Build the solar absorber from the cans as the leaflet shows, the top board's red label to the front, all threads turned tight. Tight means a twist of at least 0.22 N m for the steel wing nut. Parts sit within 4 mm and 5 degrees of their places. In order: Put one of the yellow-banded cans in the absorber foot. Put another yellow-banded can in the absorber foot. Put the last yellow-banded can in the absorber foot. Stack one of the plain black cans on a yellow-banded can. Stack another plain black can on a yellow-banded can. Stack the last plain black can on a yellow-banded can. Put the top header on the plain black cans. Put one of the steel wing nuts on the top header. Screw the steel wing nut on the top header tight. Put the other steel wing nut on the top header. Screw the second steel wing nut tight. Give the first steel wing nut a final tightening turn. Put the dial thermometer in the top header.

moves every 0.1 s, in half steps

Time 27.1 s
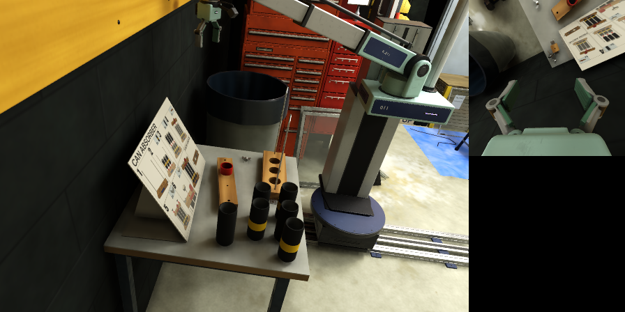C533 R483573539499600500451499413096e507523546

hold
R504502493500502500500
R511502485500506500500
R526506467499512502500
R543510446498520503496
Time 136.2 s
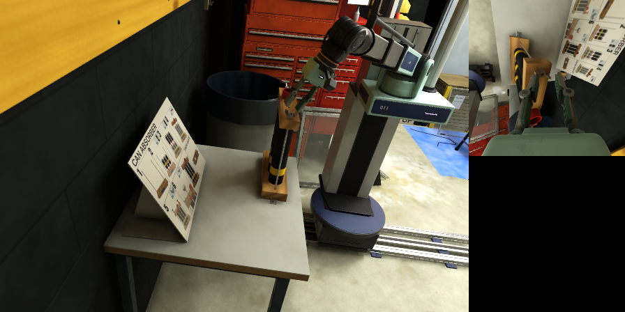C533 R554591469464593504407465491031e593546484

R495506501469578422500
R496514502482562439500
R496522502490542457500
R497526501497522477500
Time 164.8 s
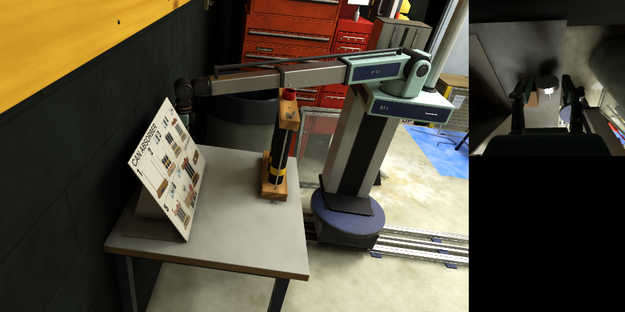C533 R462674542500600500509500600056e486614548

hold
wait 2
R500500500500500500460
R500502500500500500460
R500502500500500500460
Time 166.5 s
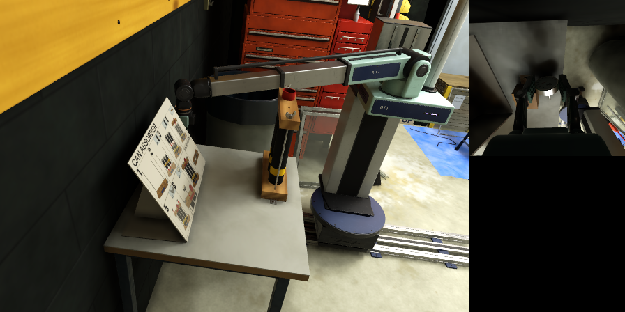C533 R462675542500600500509500600043e486615548

R502446497499500502500
R508424493501500503500
R528406479504500509500
R551398465507500516500
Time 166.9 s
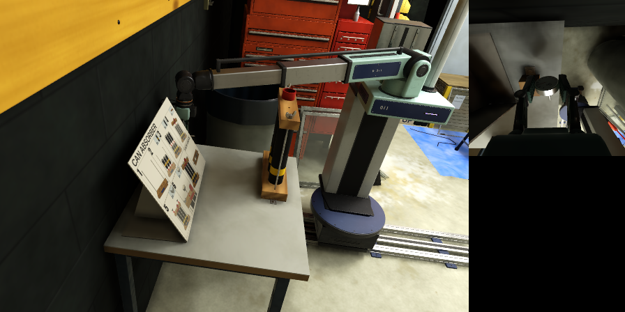C533 R463665541498600500509500600043e489606547

R569396452510500519500
R577394447510500522500
R578396446512500523500
R579394444512500523500
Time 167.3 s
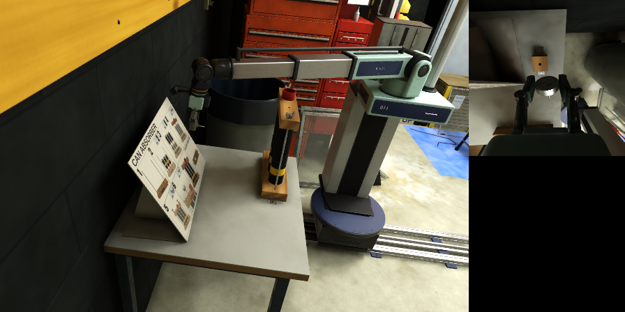C533 R474650534488599505509496600043e507591537

R577394443511500525500
R579394444509500524500
R578396446509502524500
R579396444510502522500
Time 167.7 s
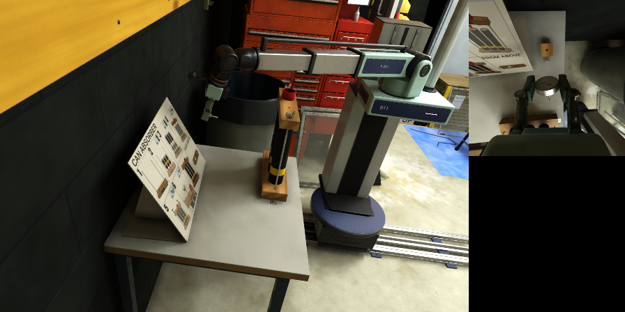C533 R488630524473596511510491599043e526577527

R577394443512500523500
R579394444512500523500
R578394446512500523500
R579396444511500525500
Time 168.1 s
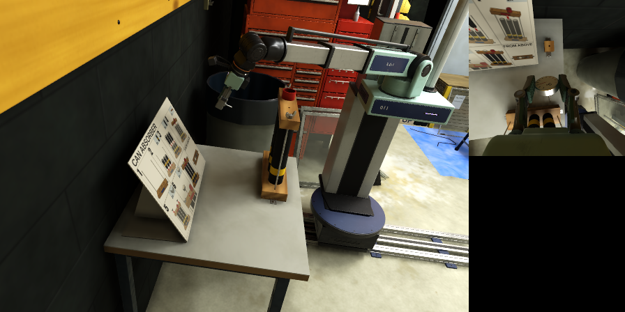C533 R501613515461590517512486598043e545565517

R579396444511500525500
R580398445510500527500
R582406446508502530500
R586416448506502538500
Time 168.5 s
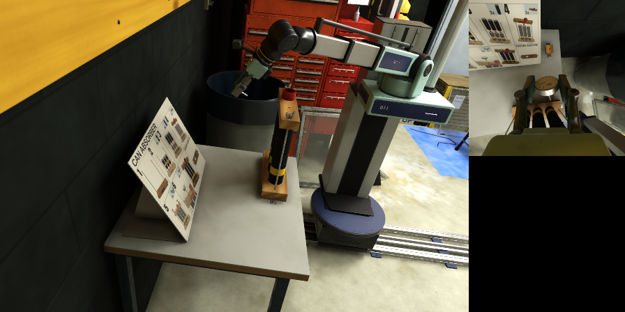C533 R514596506448583522514483597043e564554507

R592434449501500549500
R598448450498498559500
R605468454493496572500
R609480455490496582500
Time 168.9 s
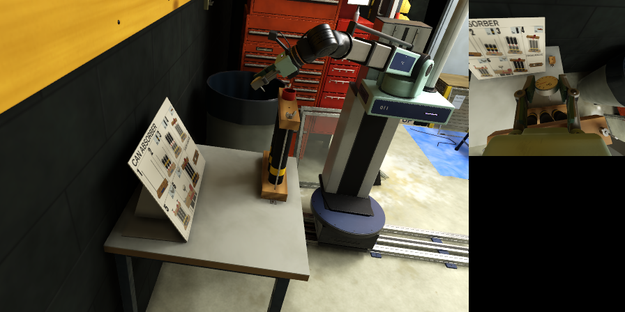C533 R530587498426563522519488598043e590556502

R615490458487494590500
R617494457486492591500
R609502459485490586500
R594508465487488574500
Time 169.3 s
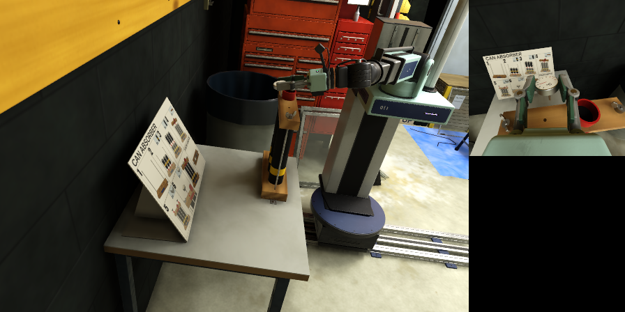C533 R548585492404521516517506598043e619576502

R563516474492490551500
R533522487
hold
R502510501499500502500
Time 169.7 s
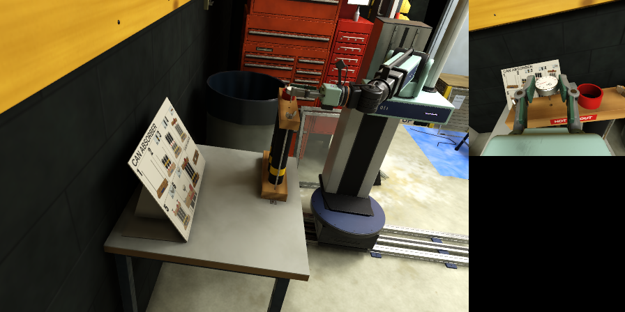C533 R556588489401500511511513599043e628588502

R500504500
hold
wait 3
R499502502
R499506502
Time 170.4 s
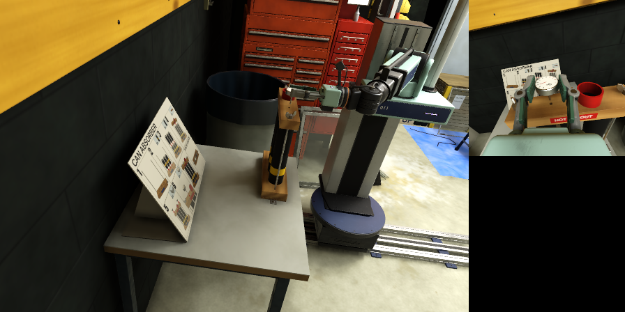C533 R556589489401500511511513599043e628589502

R497512501502500501500
R498518499
R498518499501500503500
R500516500
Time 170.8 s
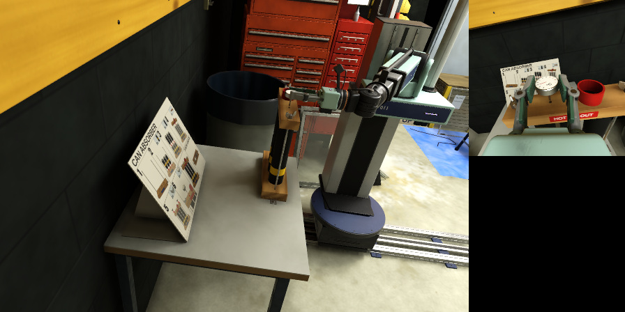C533 R556591489401499511511512599043e627591502

R500512500
R500510500
hold
R500504500
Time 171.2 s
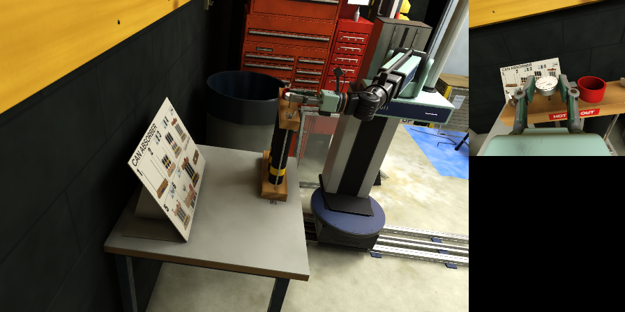C533 R556593489401499511511513599043e627593502

hold
hold
hold
R500502500
R500504500
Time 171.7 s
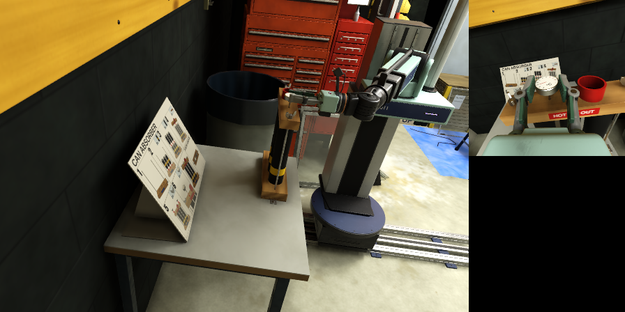C533 R556593489401499511511513599043e627593502

R500508500
R500512500
R500518500
R500520500
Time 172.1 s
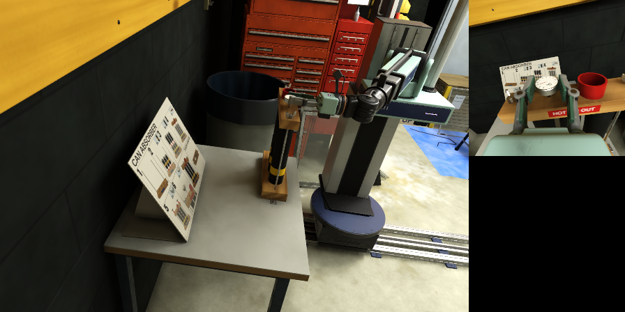C533 R556595489401499511511513599043e627594502

R500522500
R500520500
R500514500
R500508500
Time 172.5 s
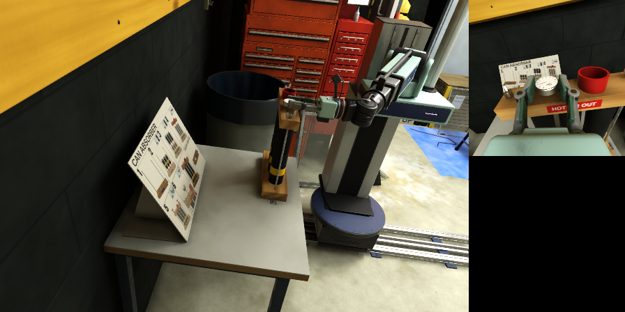C533 R556598489401499511511513599043e627597502

R500504500
hold
hold
R500502500501500498513
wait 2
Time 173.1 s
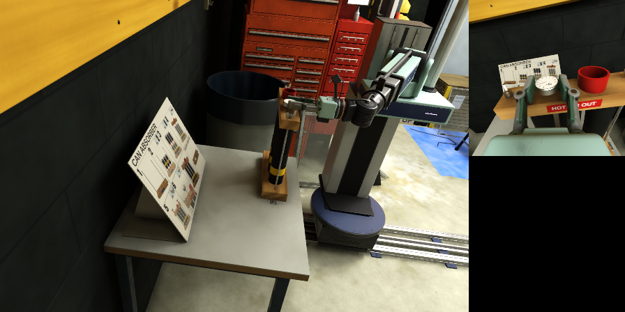C533 R556599489401499511511512599049e627597502

R500502500500500500500
hold
hold
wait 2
R513490498
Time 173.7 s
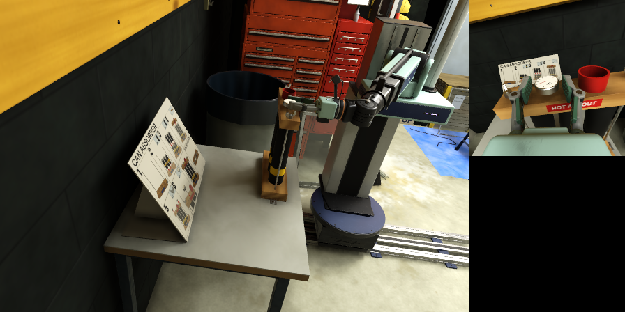C533 R556599489401499511511512599056e627597502

R526478499499500497500
R533458507497498489500
R529442521494498478506
R504428544491496460500
